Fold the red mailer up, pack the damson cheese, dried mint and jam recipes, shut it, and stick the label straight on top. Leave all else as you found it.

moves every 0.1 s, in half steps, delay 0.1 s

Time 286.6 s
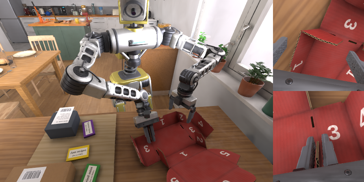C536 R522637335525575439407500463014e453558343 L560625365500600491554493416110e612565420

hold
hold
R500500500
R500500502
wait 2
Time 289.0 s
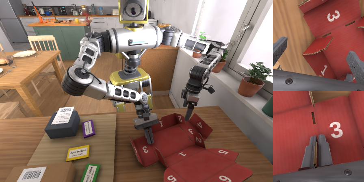C536 R522641335524577440407500462003e453560343 L569621367493599487470485406110e618560429

L520502488498536498500
L520502488498536498500
L518502488498534500500
L520502488498534500500
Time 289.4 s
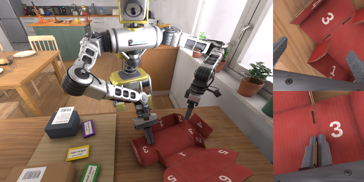C536 R522641335525577441407500462003e453560343 L573621365491599487445484418110e619559431

L520504490498536498500
L520504488496536498500
L520504488496536498500
L520502488498536498500e502490500
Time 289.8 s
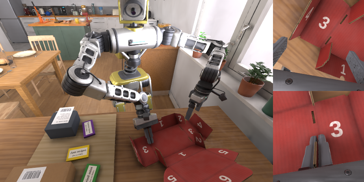C536 R522641336525577441407501462002e453560343 L577621363489598487425483436110e619559432

L520502488498536498500
L520502488498534498500
L516504492498526500500
L508504494500514500500
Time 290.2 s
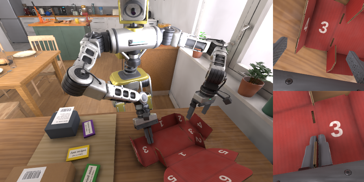C536 R522641336525577441407501462002e453560343 L581622361487598488411483458110e620558432

hold
L500502496
hold
hold
hold
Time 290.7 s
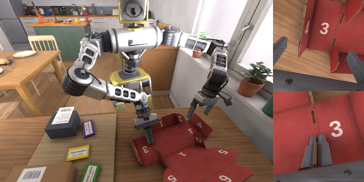C536 R522641336525577441407501462002e453560343 L582622361486598489408483464110e620558432

L502504494
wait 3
R494538496
R494542496
hold
hold
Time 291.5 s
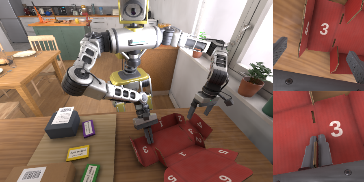C536 R522641336525577441407501462003e453560343 L582622361486598488408483463110e619558432

hold
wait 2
R494542494
R494544494
hold
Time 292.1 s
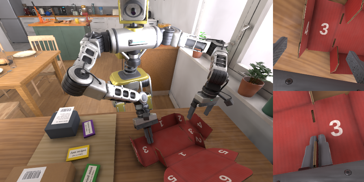C536 R522641336525577441407501462003e453560343 L582622361486598489408483463110e619558432

hold
hold
hold
hold
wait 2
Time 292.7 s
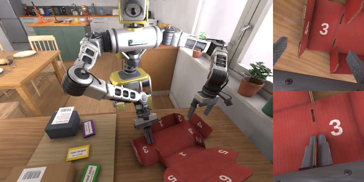C536 R521641336525577441407501462002e453560343 L582622361486598488408483463110e619558432

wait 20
R496544490
hold
hold
hold
hold
hold
R496544492494502500510
R498542492
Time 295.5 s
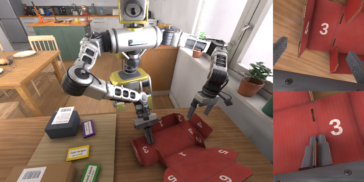C536 R521641336525577441408500462002e453560343 L582622361486598488408483463110e619558432

hold
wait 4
R496542488
hold
hold
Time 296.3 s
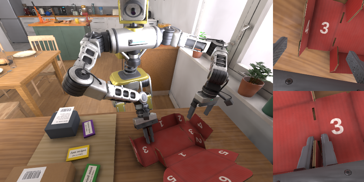C536 R522642337525577441408500462012e453560343 L582622361486598488408483463110e619558432

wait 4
R500526488496502500503
R502508486
R504494486
R504484488
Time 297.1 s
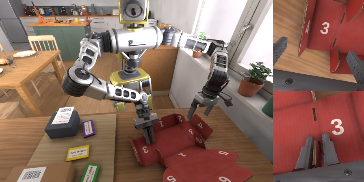C536 R522641336524578442408500462015e453560343 L582622360486598489409483463110e619558432

R504480496
R502484500
R500492500
hold
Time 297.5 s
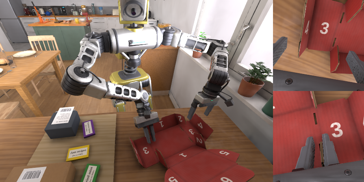C536 R522638335524576440407500462015e453558343 L582622360486598489409483463110e620558432

hold
hold
R504502498514500506520
R506502498528500512540 L498502500500498500500
R508498498534500514527 L494498496502484500500
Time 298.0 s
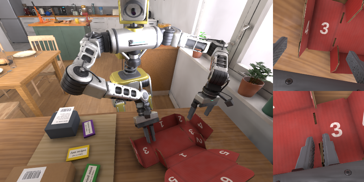C536 R522638335523579442407500462030e453557343 L582622360486598489409483463110e619558432

R510500498536500514519 L490494492504472502500
R514504498536500514500 L490492490504466502500
R518508498536500514518 L490492492504464500500
R522512498536500514500 L488492492504464500500
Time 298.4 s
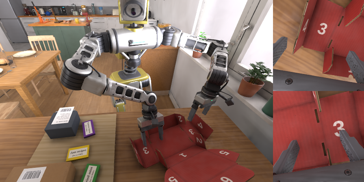C536 R525638334514593465407499462075e455552342 L581621359487599489416483448110e619558430

R524512496536500514517 L488490492504464502500
R522514496536498514500 L490492490504464502500
R520514496534498512500 L490492490506466500500
R512516500520500508500 L488494492506466500500e492494484
